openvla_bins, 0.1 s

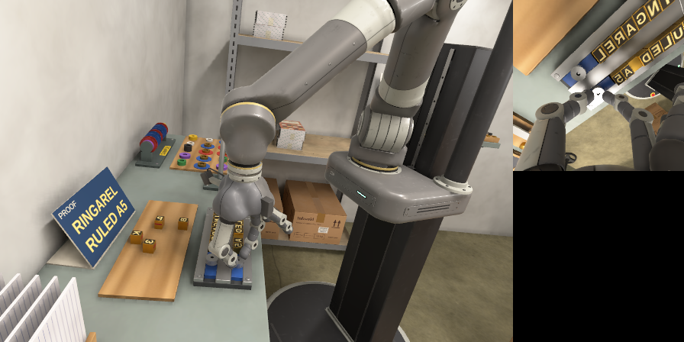R -35 164 650, -8 89 44, 65 -29 70, 13, tips 0 -20 176, 30 125 157, 0 17 178, -30 124 157. Base. Camera 463, 13 -91 -39

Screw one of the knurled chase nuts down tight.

128 127 128 134 87 111 26 128 128 128 128 128 128 128 128 128 128 128 128 128 128 128
